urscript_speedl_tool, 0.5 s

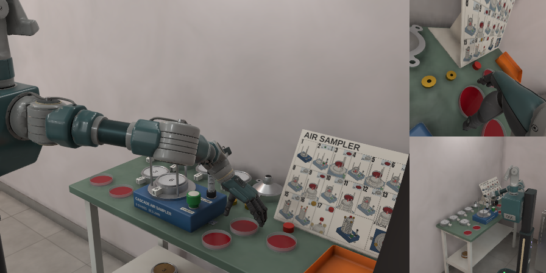R 119 732 1258, 0 100 0, 94 0 -35, 96, tips 15 -12 123, 21 100 126, 4 105 125, -13 106 122, -28 104 103. Base. Camera 772, 0 35 94, 100 1 0

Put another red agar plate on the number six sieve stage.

speedl(in_tool([0.001, 0.000, 0.037, 0.00, 0.00, 0.00]), a=5)
rq_move(43)
set_thumb([0.000, 0.022, 0.002])
set_index([0.000, -0.024, 0.001])
set_middle([0.000, -0.020, 0.000])
set_ring([0.000, -0.025, 0.000])
set_little([0.002, -0.014, 0.007])
set_base([0.000, 0.000, 0.000])
